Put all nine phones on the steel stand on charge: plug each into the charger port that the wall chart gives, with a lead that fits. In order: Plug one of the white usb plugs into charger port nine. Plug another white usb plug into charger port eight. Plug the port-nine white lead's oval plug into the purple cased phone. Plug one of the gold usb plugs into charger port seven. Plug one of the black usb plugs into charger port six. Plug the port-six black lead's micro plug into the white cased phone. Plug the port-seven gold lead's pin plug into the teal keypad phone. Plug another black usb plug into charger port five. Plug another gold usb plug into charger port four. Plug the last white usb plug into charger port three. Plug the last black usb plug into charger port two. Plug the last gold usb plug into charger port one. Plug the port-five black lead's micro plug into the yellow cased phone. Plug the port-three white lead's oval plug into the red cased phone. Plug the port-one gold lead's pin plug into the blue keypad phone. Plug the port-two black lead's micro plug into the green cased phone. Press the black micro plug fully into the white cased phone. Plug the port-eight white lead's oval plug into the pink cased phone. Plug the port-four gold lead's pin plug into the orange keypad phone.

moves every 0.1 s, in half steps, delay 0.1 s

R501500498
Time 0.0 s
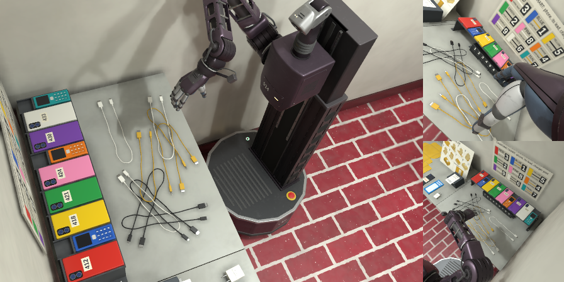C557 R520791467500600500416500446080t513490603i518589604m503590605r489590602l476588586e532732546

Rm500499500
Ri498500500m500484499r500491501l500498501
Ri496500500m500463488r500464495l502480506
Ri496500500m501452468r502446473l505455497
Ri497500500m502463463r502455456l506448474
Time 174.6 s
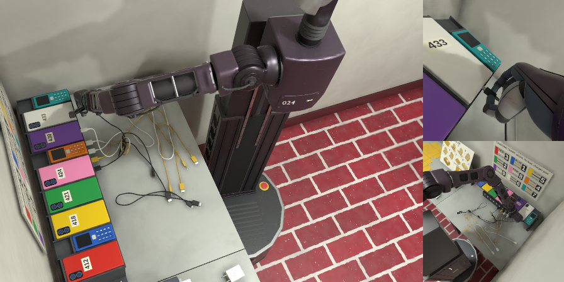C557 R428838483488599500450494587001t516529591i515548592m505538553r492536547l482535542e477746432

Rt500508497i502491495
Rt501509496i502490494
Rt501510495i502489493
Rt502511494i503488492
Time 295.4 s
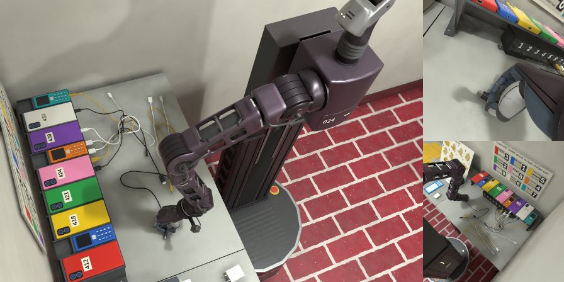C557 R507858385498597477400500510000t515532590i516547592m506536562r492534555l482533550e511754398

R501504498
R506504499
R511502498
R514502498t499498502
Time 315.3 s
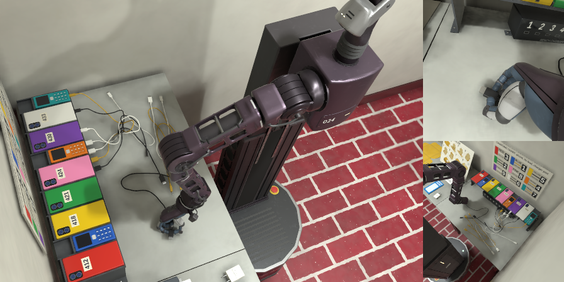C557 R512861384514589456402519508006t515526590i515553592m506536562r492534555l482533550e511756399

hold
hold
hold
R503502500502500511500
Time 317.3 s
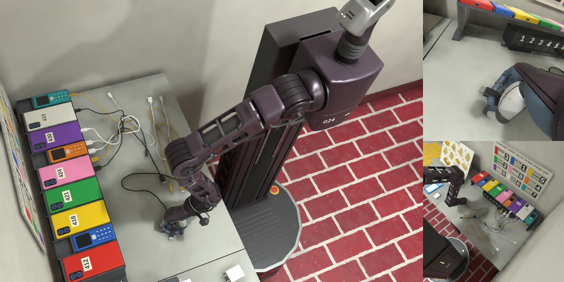C557 R512861384495591458400498508004t515527590i515551592m506536558r492534552l483533547e515763400

R500466500t500505498i500495498r500500498
R502476501m500500497r500500498l501501498
hold
Rm500501499r500501498l500501499
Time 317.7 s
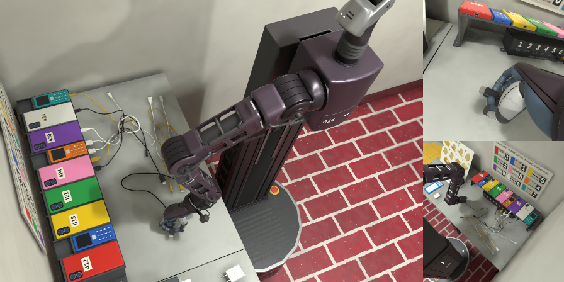C557 R512856384496591458400499507004t515527590i515551592m506536555r492533550l482533545e512758399

hold
hold
R495490507498508499500
R490480515498516499500m500501499r499501499l500501499
R483478520500526500500
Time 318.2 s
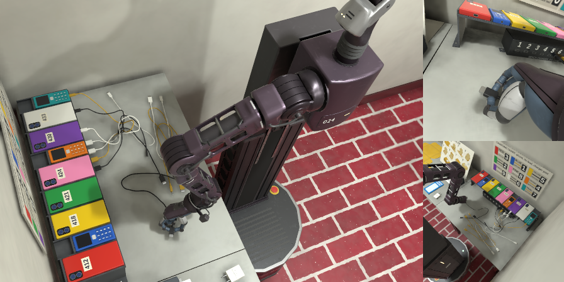C557 R511855385496590458400500509004t515527590i515551592m506537554r492534548l482534544e512757399

R481480523500532500500
R480484525500536500500
R480490525500536500500
R478494524500536500500
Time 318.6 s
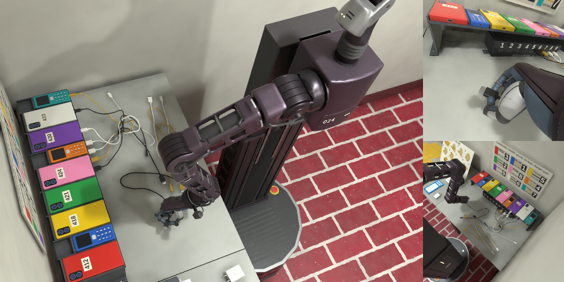C557 R507851390487590459405500530005t515527590i515551592m506538553r491535547l482535543e511753398

R478494524500536500500
R480496525501536498500
R480498525501536498500
R478498524502536501500
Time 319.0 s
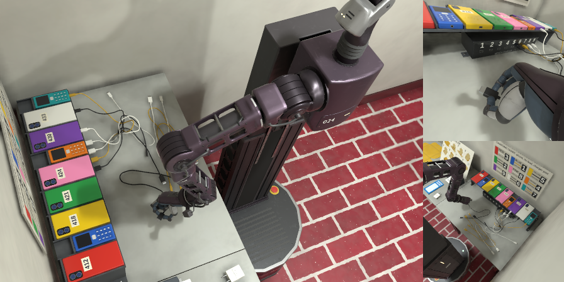C557 R502850395478590464415501553005t515527590i515551592m506538553r491535547l482535543e510751397

R478500524502536501500
R480502525500534500500
R479500526500534500500
R481500523500532500500
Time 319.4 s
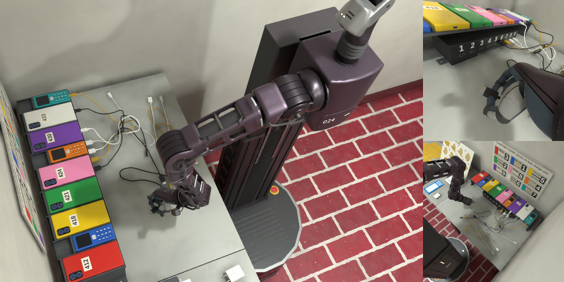C557 R497851400469591470431501573005t515527590i515551592m506538553r491535547l482535543e509749397

R482500519500528500500
R486500517500520500500
R488498513500512500500
R493498510
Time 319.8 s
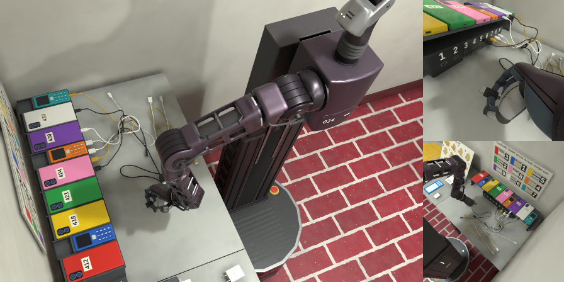C557 R493851405464590477447501585005t515527590i515551592m506538553r491535547l482535543e509748397

hold
hold
hold
B497497497
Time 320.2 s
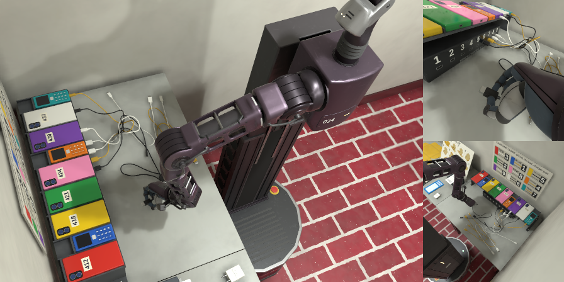C557 R491851406464591477449501586005t515527590i515551592m506538553r491535547l482535543e509748397

B487489489
B475480479
B466472471
B463470468
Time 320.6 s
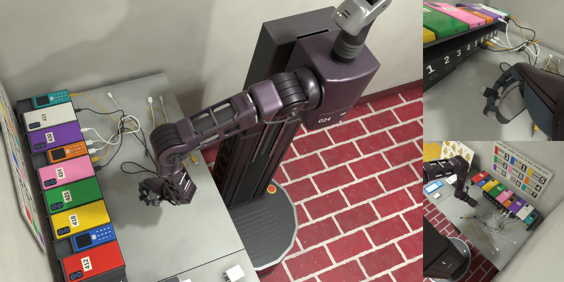C557 R484850412463590479452500588005t515527590i515551592m506538553r491535547l482535543e500748404

R501500503 B465472470
B474478478
B487488489
hold
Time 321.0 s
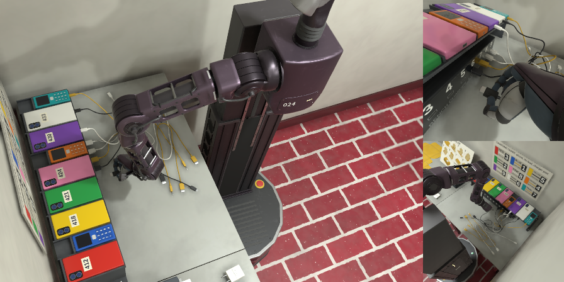C557 R462851432462591481459502591005t515527590i515551592m506538553r491535547l482535543e479748421

hold
hold
hold
hold
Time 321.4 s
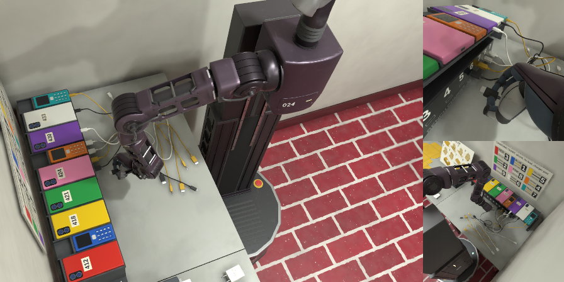C557 R463850432461590482460501592005t515527590i515551592m506538553r491535547l482535543e478748422

hold
hold
hold
hold
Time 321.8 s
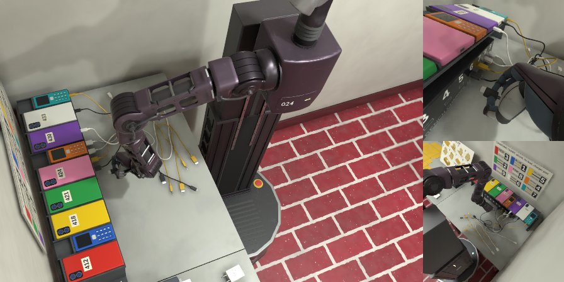C557 R462851433462591482460501592005t515527590i515551592m506538553r491535547l482535543e478748422

hold
R490512497503500499500
R481522494505502498500
R473524490505502498500
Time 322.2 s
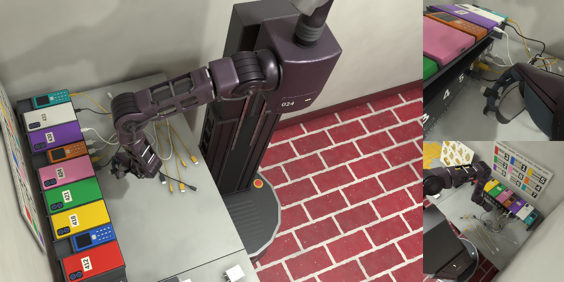C557 R461852432462591483460500592005t515527590i515551592m506538553r491535547l482535543e478748422

R470518488505502498500
R473510490505502498500
R481504492
hold
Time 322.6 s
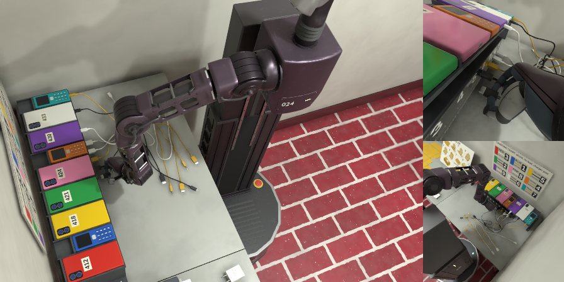C557 R455856430463592487461497592005t515527590i515551592m506538553r491535547l482535543e480752422

hold
hold
R499500497501498503500
R497500496
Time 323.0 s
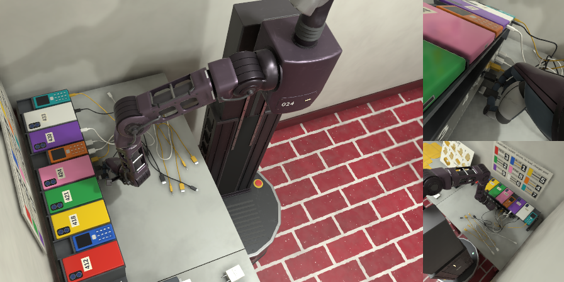C557 R454856430463592487461497592005t515527590i515551592m506538553r491535547l482535543e480752422

R496498495501498503500
R495498497
R495498497502500501500
R493498496500502500500
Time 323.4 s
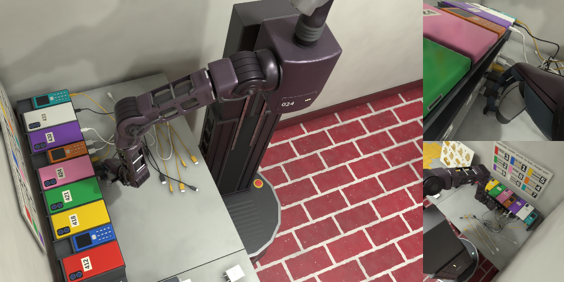C557 R453856429462591487460496592005t515527590i515551592m506538553r491535547l482535543e480753422

R493498496500502500500r500501500
R493500496500502500500t501506498i501494497
R494500494t502507497i502493496
Rt502508497i502492496
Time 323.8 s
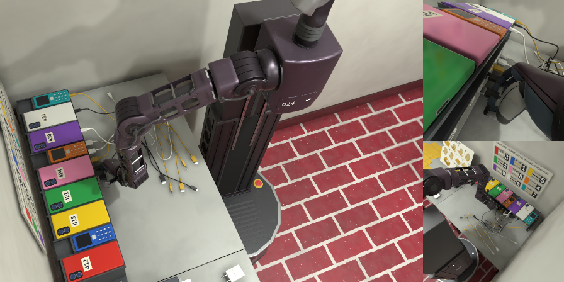C557 R452856429462592488462496592005t514527590i515551592m506538553r491536547l482535543e480753422

Rt502509496i502491495
Rt502510496i501490495r500500499
hold
Rt503511495
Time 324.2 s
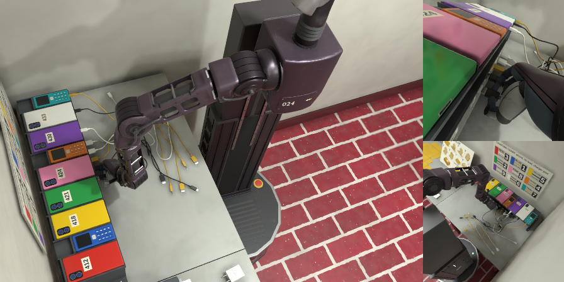C557 R452856429462592489462496592005t513527590i515551592m506538553r491536547l482535543e480753422

Rm500500499
hold
hold
hold
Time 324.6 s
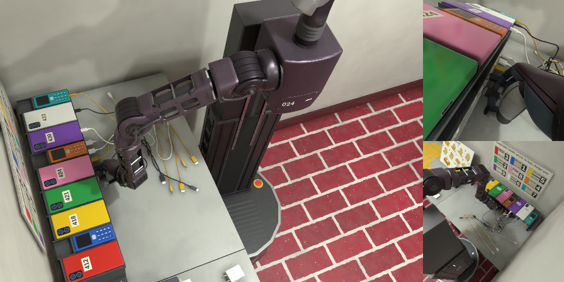C557 R452856429462592488462496592005t514527590i515551592m506538553r491536547l482535543e480753422

hold
hold
R495500497500502500500t503513494i503487493
R493500496500504500500t504518490i504483489m500500501
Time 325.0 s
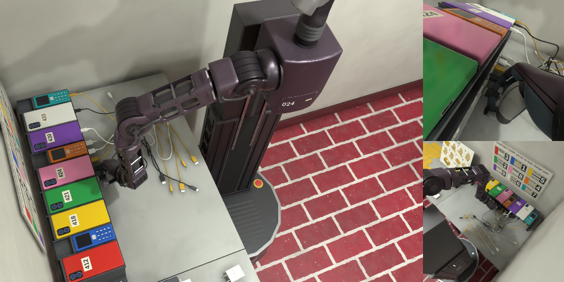C557 R452856429462592488462496592005t514527590i515551592m506538552r491536547l482535543e480753422

R490498493t504519489i503482488
R490498490499502502500t503518490
R490500493499502502500i503481487
R490500493500502500500
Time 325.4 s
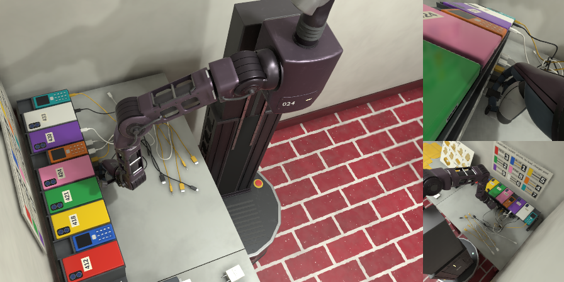C557 R451856429461592490464495593004t513528590i515552592m506538553r491536547l482535543e480753422

hold
hold
hold
R500500496t502510495i502489494
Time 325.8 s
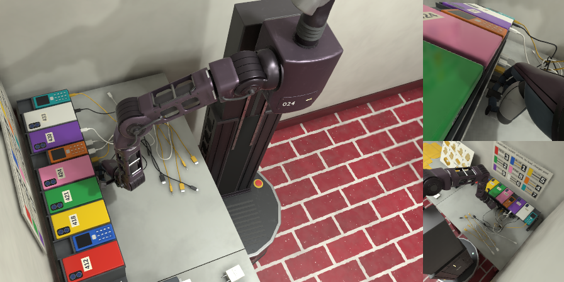C557 R451856428461592490465495594004t512528590i515552592m506538553r491536547l482535543e480753422

R504498497t500500499i500499500
R505498498t500498500i500502500
Rt499495501i499504500
R504498497
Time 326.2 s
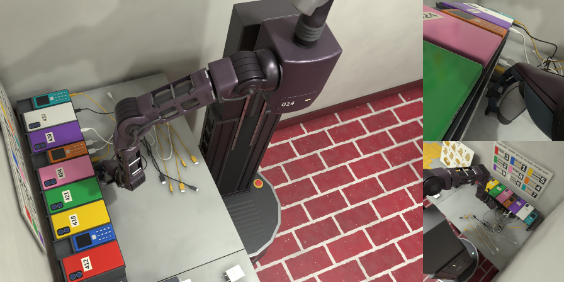C557 R451856428461592490465495594006t512527590i515552592m506538553r491536547l482535543e480753422

R505500498t500498500i500503500
R513502505497498501500
R521504511495496502500i500502500
R521506516493492501500
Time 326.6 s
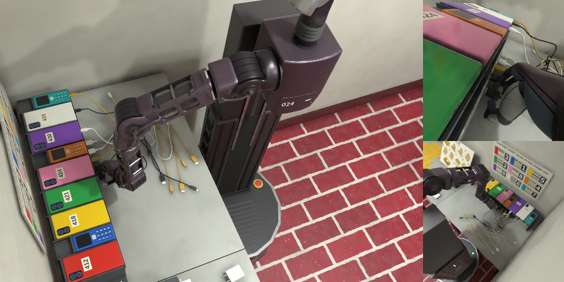C557 R452856428461591489465496593010t512524591i515555592m506538553r491536547l482535543e480753422

R517504518493492501500
R511502513495494502500t501500500m500499503r500500501l500499502
Ri500499500m500499504r500499503l500498502
Rt502499500m500499506l501498503
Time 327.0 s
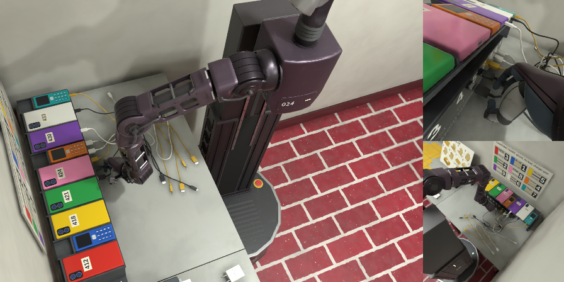C557 R455857431461591483460500592011t512524590i514557592m506538554r491536547l482535543e480753423

Ri500499499m500500505r500499505l501498503
Rm500500504r500499504l501500504
Rt501504500i500494499m500500503r500499505l500500504
Ri501495500
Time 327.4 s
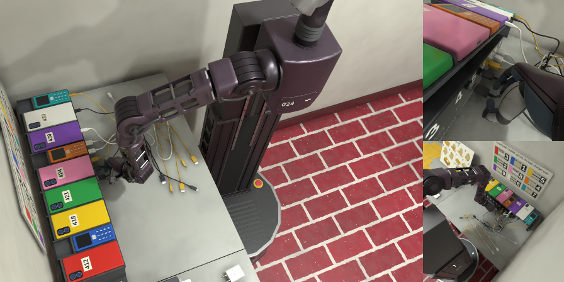C557 R455857431461590483460500592011t514523590i514556591m506537560r492534552l482532547e480753423

hold
Rt500502500i500495500
Rt500502500i500495500
Rt500497500
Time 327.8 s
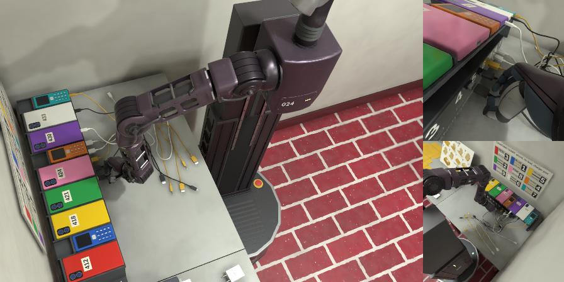C557 R455857431461590483460500592004t515527590i515550591m506537562r492534555l482533550e480753423

Ri501495500
Ri501495500
hold
Ri500496499
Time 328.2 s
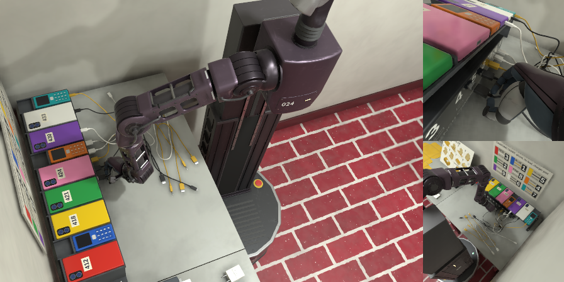C557 R455857431461590483460500592003t514525590i516544592m506537562r492534555l482533550e480753423

Ri500499500
Rt500503499i500497498
Rt501507498i501495497m500500497r500500498l500500498
Rt501509497i502493495l501500498
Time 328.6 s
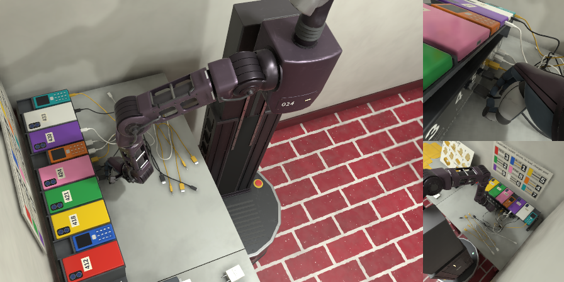C557 R455857431461590483460500592002t514525590i516542591m506537562r492534555l482533550e480753423

Rt501509497i502492495r500500497
Rt501509497m500500497l501501498
R499498497r500500498
R497498494i502491494m500500497r500500498l500500498
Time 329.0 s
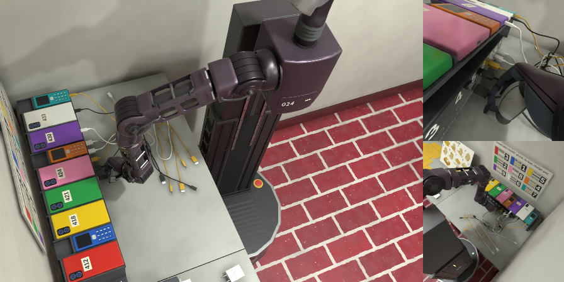C557 R455857431461590483460500592000t515528590i516540591m506537559r492534552l483533548e480753423

R491496491500502500500t501509496m500500497r500500498l500500498
R490496490r500500498
R486496488500500500500m500500498r500500498l500500498
R483498489
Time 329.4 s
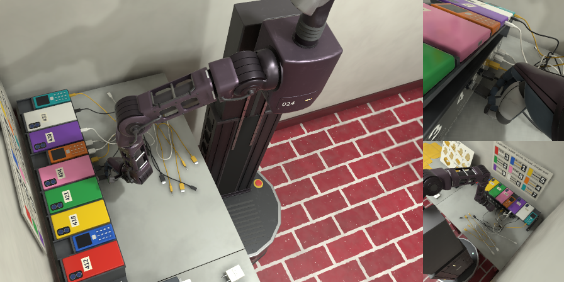C557 R455857431461591483461500592000t514528590i516541591m506537555r492534550l482533545e480753423

R482498488m500501498r500501498l500501498
R482496488
R483498489
hold
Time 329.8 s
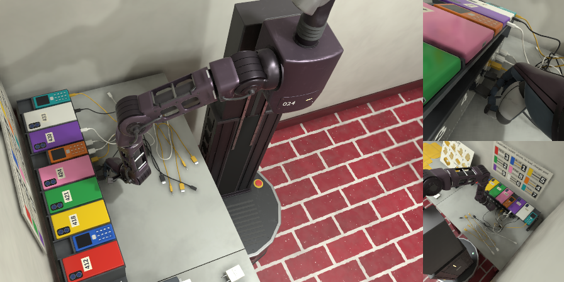C557 R454857430462591484461500592000t514528590i516541591m506538553r492534548l482534543e480753423

hold
Rr500501499l500501500
hold
hold
R494498494t502508497i502492495m500500501r500500501
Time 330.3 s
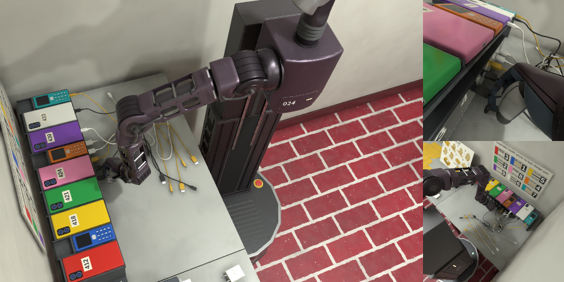C557 R454857430462591483461500592000t514529590i516541591m506538553r492535547l482535543e480753423

R503498499t501504499i500500498r500499502l500500501
Rt501499500i499509500m499500505r500499505l500499503
R503498499t500497501i498511501m499499505r500499507l501498504
Ri498511501l500499503
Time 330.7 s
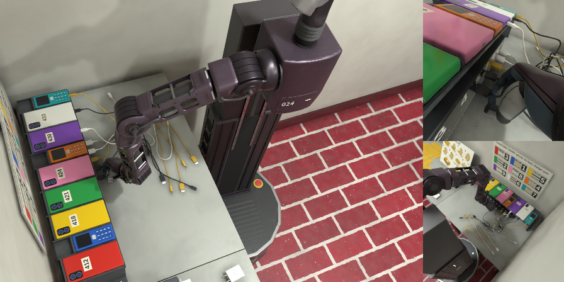C557 R454857430461591483461500592000t514529590i516545590m505538556r492534550l482535545e480753423

Rt500497501i499508501m500500502
R508496502i500502500m500500502r500500502l500500501
R513492505l501499503
R519486506m500499504
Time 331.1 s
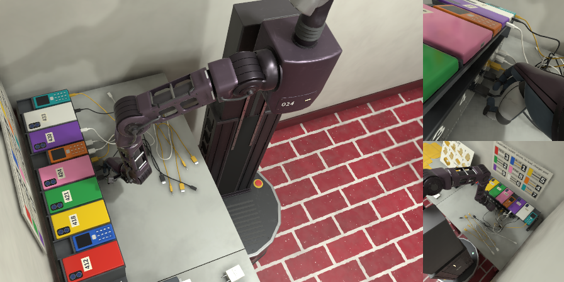C557 R454856431461591483461500592007t514526591i515554592m505537559r492534555l482534547e480753423

R527478510i500499500m500500502
R537466516m500500502
R545456518
R540458515
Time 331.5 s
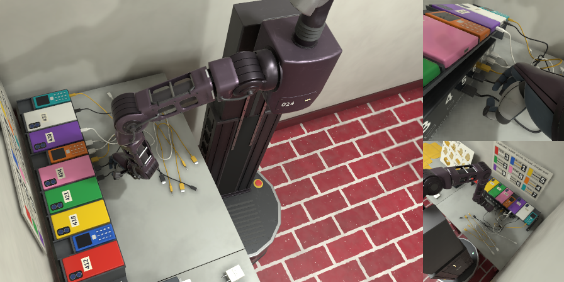C557 R460851433461591483461500592007t514525591i515553592m505537562r492534556l482533550e478749422

R527468510
R513482505
hold
hold
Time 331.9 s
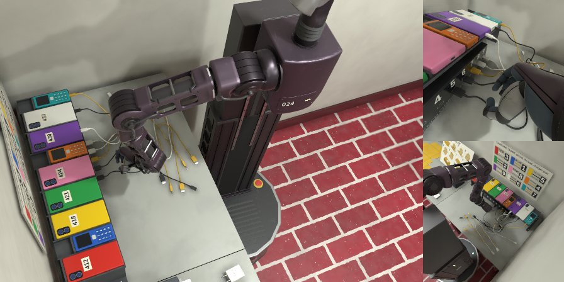C557 R465845435461591483461500592007t514525591i515553592m505537562r492534556l482533550e477743421

hold
B499503498
B498511493
B495524486
B493536479
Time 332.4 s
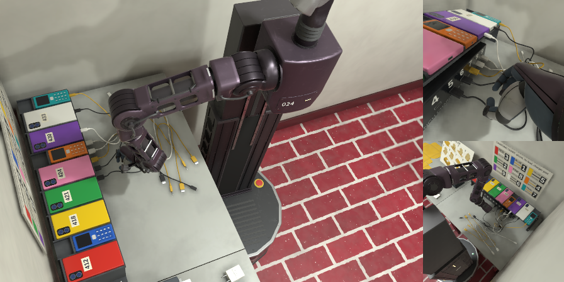C557 R466846437461591484461500592007t514525591i515553592m505537562r492534556l482533550e478743423

B491546473
B490554467
B489560464
B489562463
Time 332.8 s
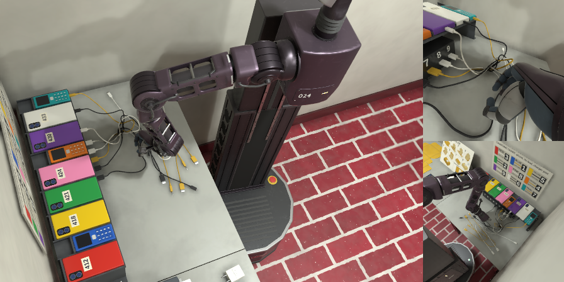C557 R481845456460591487469500595007t514525591i515553592m505537562r492534556l482533550e492743441

B489562464
B489558465
B490552468
R499500497 B492545473
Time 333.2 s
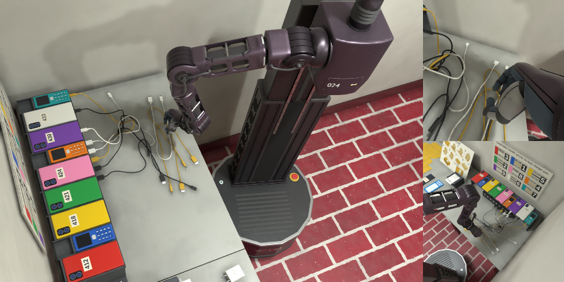C557 R504845480459591491480500598007t514525591i515553592m505537562r492534556l482533550e513743463

B493535479
B495523486
B498511494
hold
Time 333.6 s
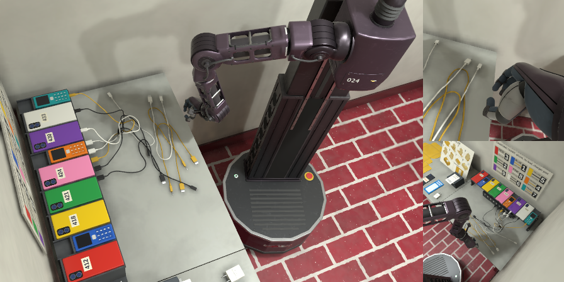C557 R519845493458591494486500599007t514525591i515553592m505537562r492534556l482533550e527743476

hold
hold
hold
hold
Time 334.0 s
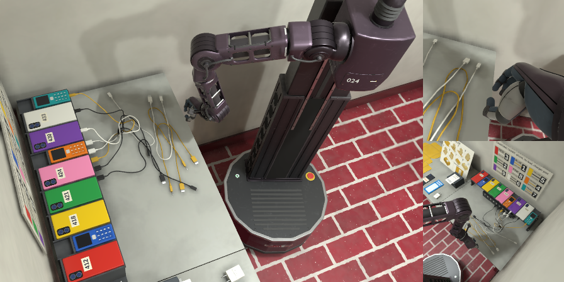C557 R519846493459591494486500599007t514525591i515553592m505537562r492534556l482533550e527743476

hold
hold
R502496492500492500500t500497500i500504500
R503492486500480500500t499494500i499506500
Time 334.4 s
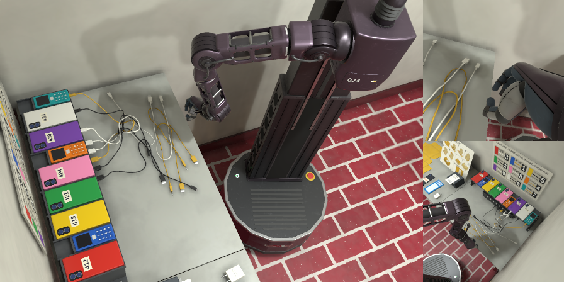C557 R519845493458591494486500599007t514525591i515553592m505537562r492534556l482533550e527743476

R504492484500470500500
R504492482500464500500
R504494482500462500500t500499500
R502494482500460502500
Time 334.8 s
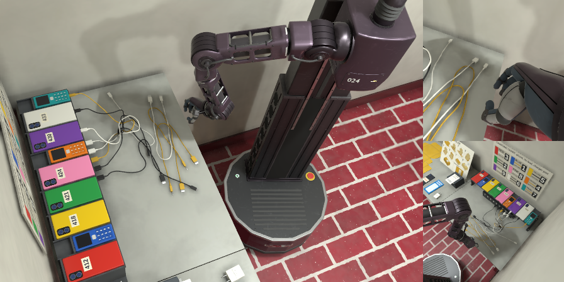C557 R520844490460591486468500595015t514520591i514559592m505537562r492534556l482533550e527743476

R502496482500460502500
R503496480500460500500
R503496480500462500500
R500496482500462500500
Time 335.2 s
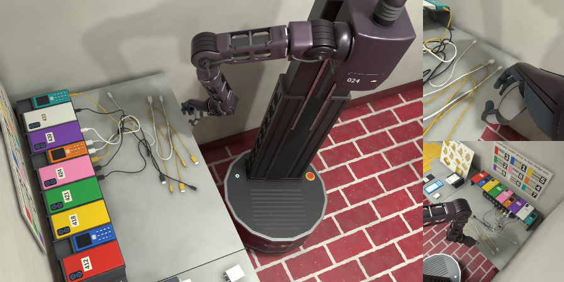C557 R520843486466591476442500582015t514520591i514559592m505537562r492534556l482533550e527744477

R502498482500460500500
R502498482500460500500
R502498482500460500500
R502498482500460502500
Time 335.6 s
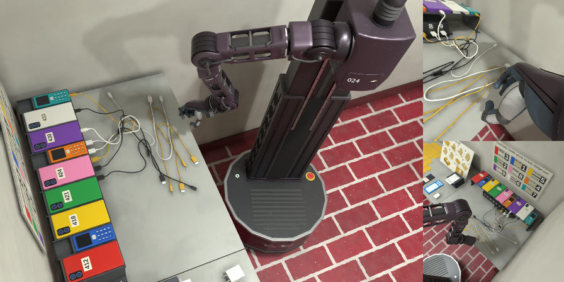C557 R520843482474591467422500563015t514520591i514559592m505537562r492534556l482533550e527744478

R502498482500462502500
R502498482500462500500
R500498482500460500500
R501500480500460500500
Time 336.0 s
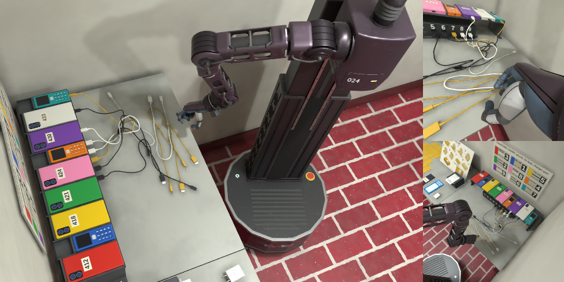C557 R520843478484591461408500538015t514520591i514559592m505537562r492534556l482533550e527744478

R501500480500460500500
R501500480500460500500
R502500482498462500500
R503500480498462500500
